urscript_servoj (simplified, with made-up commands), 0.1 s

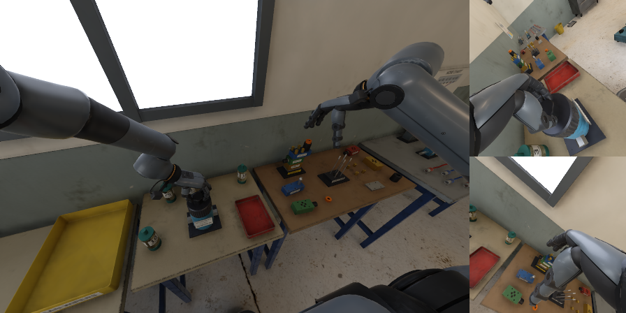R joints -16 82 45 129 84 -85 30, 449 -406 430, 0 0 -100, 100 0 0, 96, tips 17 -13 122, 29 106 123, 6 107 125, -18 107 121. L joints 126 25 -145 90 -142 -34 -105, 513 5 180, 0 0 -100, -3 100 0, 31, tips 16 -23 123, 26 -70 125, 6 -72 125, -14 -63 121. Torso joints 743. Base. Camera 131 -25 687, 73 -22 -64, -29 -96 0
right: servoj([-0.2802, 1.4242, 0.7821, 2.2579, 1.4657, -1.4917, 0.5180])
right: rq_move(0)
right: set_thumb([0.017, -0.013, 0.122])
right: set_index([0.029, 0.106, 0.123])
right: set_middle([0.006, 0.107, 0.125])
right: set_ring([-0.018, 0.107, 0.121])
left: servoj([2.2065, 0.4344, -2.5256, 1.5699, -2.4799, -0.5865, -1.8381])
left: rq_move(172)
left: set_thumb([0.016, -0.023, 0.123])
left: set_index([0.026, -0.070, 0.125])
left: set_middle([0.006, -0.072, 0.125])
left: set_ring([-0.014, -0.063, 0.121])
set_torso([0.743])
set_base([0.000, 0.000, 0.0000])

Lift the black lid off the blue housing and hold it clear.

right: servoj([-0.2802, 1.4246, 0.7804, 2.2557, 1.4654, -1.4902, 0.5165])
left: servoj([2.2616, 0.4669, -2.5205, 1.7038, -2.2780, -0.2925, -1.7153])
left: rq_move(212)
left: set_thumb([0.022, -0.063, 0.107])
left: set_index([0.024, -0.046, 0.117])
left: set_middle([0.006, -0.056, 0.120])
set_base([0.000, 0.000, -0.0003])
